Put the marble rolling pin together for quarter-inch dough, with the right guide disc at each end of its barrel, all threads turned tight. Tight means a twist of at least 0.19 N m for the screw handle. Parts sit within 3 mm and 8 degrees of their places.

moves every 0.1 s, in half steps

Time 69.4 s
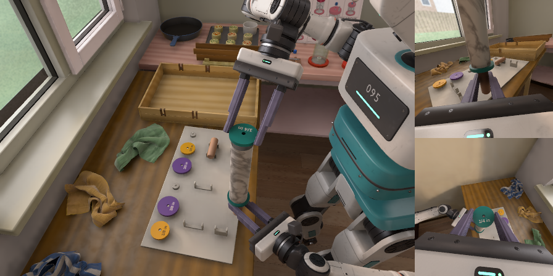C546 R511607351465576446415499553061e530579459 L510679356440518578579500561027e625675295

hold
R500502500
hold
hold
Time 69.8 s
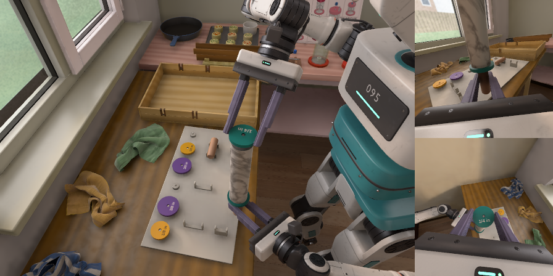C546 R511608351465576446415500553061e530580459 L510679356440518578579500561027e625675295

hold
R502504500
R502508500
R502512500
R502514500
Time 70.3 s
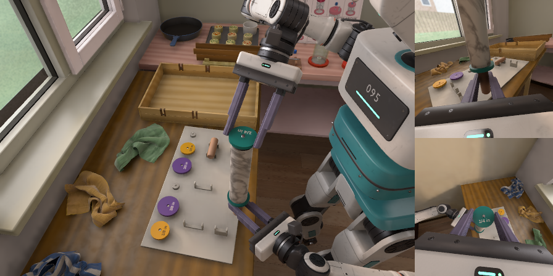C546 R511610351465576446415500553061e530581460 L510679356440518578579500561027e625675295

R502514500
R502512500
R502506500
R502502500500500500519
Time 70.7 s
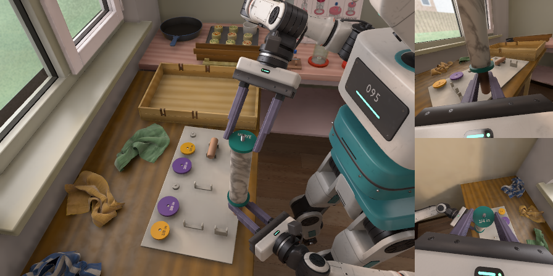C546 R511613351465576445415500553061e530582460 L510679356440518578579500561027e625675295

hold
hold
hold
hold
hold
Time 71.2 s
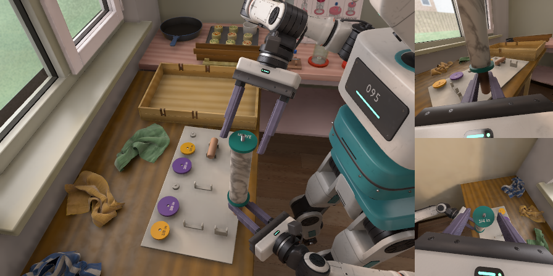C546 R511613351465576446415500553080e530582460 L510679356440518578579500561027e625675295

hold
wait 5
R507496507
R511492516
R513490529502500500500
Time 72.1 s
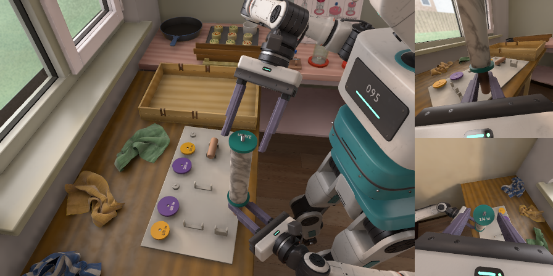C546 R512612353465576446415500553080e530582462 L510679356440518578579500561027e625675295

R513490541504500499500
R508494556511500498500
R501500569515498497500
R495510578519496496500
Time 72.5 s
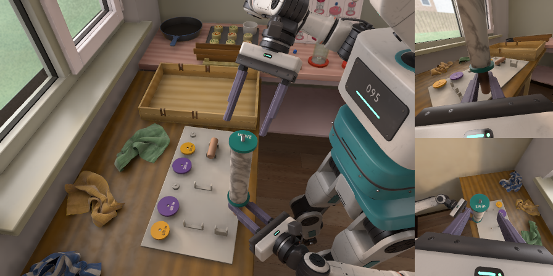C546 R513611365466580451415497553080e533581469 L510679356440518578579500561027e625675295

R490522586525496495500
R482540584532498494500e512498523
R476556581536496493460e506502513
R476566575536496493500e500506502
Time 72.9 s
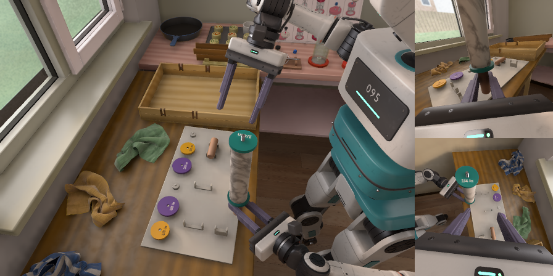C546 R509619383472591469413489548080e536582475 L510679356440518578579500561027e625675295

R477576569536496493500
R480584561538496493500
R481588557540496491500
R481588557540496491500
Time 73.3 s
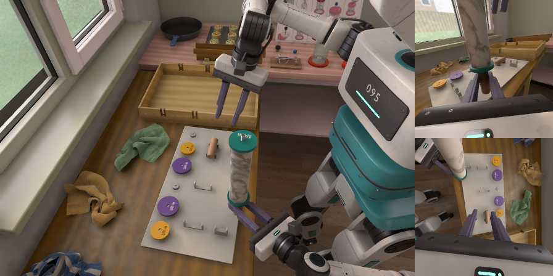C546 R504638398479598496411482541040e533586473 L510679356440518578579500561027e625675295

R481588557540496493500
R483588558538494493500
R484588554538494493500
R485588548536496495500
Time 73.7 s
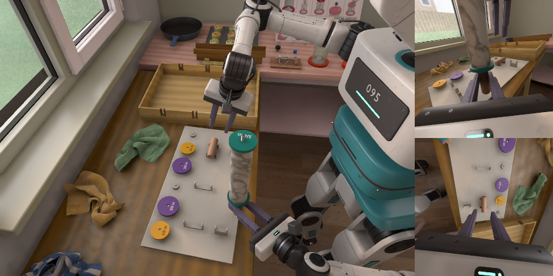C546 R500658410484596525408477531040e530592466 L510679356440518578579500561027e625675295

R485588544534496494500
R489582537531496496500
R493572527527496497500
R497560518519496497500
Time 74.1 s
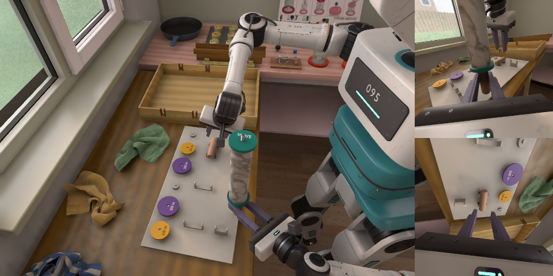C546 R497677418487587547406474522040e526600457 L510679356440518578579500561027e625675295

R498550510515498499500
R499536506509498498500
R502522502504498499500
R502508500502500500500
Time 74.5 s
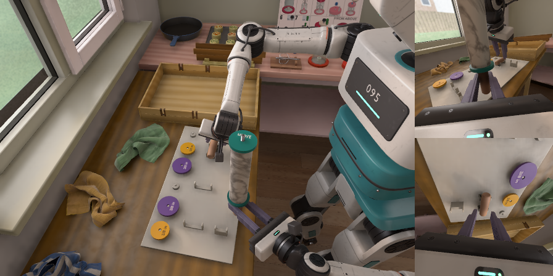C546 R497685420488584553405474519040e525605452 L510679356440518578579500561027e625675295

hold
R500500500
R500500500
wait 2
R500502500
R500506500
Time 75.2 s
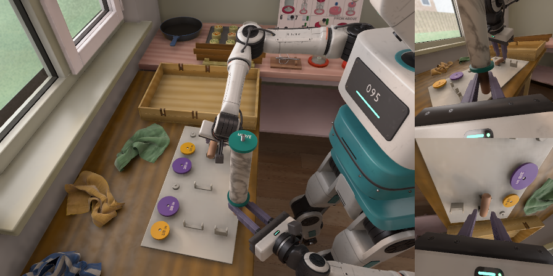C546 R496686420488584554405474519040e525605452 L510679356440518578579500561027e625675295

R498510500
R496514499
R494520499
R494522499
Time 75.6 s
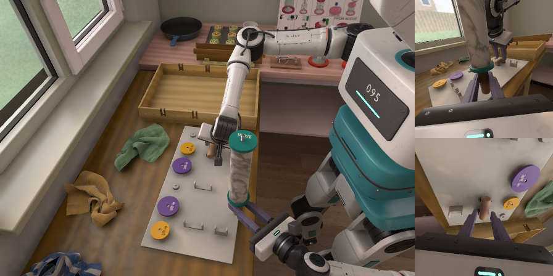C546 R495689420488583554405474519040e525607451 L510679356440518578579500561027e625675295

R494520499
R496516499
R498512500
R498506500
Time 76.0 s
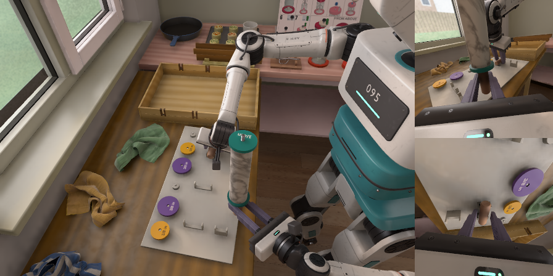C546 R494693420488583554405474519040e525609450 L510679356440518578579500561027e625675295

hold
hold
R502500500500500502474
hold
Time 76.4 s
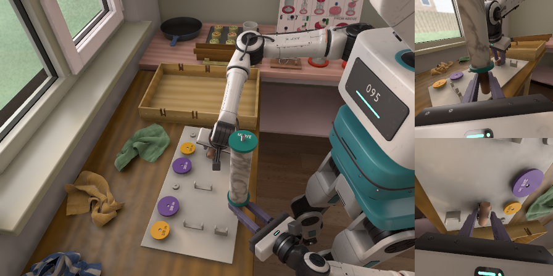C546 R494693420487583554405473519040e525609450 L510679356440518578579500561027e625675295

hold
hold
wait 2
R500494500
R500488500
